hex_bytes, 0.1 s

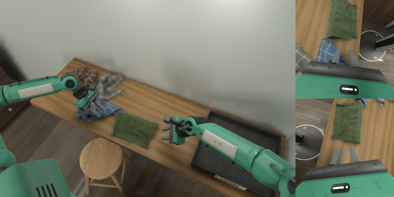R 78 841 422, -51 82 25, 10 -23 97, 30. L -235 846 545, 52 82 -25, -45 1 -89, 27. Base. Camera 927, 0 80 60, 100 0 0

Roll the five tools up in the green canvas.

7F380C84980983B8E5BA97F87F28307FF8107E2C07800800800
